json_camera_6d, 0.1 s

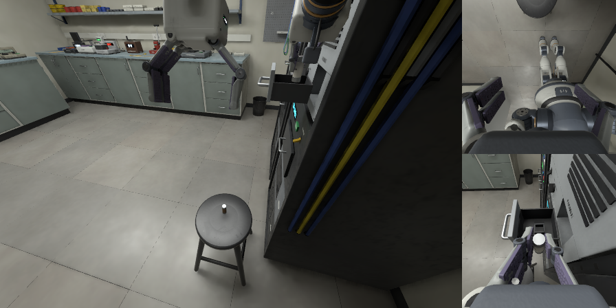R 175 -235 387, 20 3 98, 96 18 -21, 20. L -60 -82 262, -9 95 29, 97 15 -18, 120. Camera 1200, 0 -77 -64
{"right": {"position": [0.175, -0.235, 0.387], "rotation": [0.178, -0.984, -0.010, 0.963, 0.177, -0.205], "gripper": 0.020}, "left": {"position": [-0.060, -0.082, 0.262], "rotation": [0.215, -0.269, 0.939, 0.972, 0.147, -0.181], "gripper": 0.120}}

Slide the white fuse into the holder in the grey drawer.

{"right": {"position": [0.188, -0.265, 0.419], "rotation": [0.173, -0.984, -0.033, 0.963, 0.176, -0.204], "gripper": 0.000}, "left": {"position": [-0.060, -0.082, 0.261], "rotation": [0.215, -0.269, 0.939, 0.973, 0.147, -0.181], "gripper": 0.120}}
